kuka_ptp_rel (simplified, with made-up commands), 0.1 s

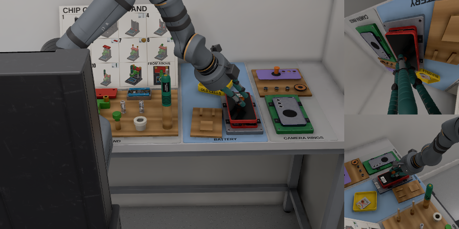R joints -8 83 39 117 140 21 -74, 398 -466 871, 33 -55 -77, -37 67 -64, 19. Torso joints 720. Base. Camera -729 -266 1568, 83 1 -55, 0 -100 -2

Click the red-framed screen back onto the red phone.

PTP_REL {A1 0.02, A2 0.09, A3 0.35, A4 -0.21, A5 -0.01, A6 0.17, A7 -0.18}
GRIP(0.0)
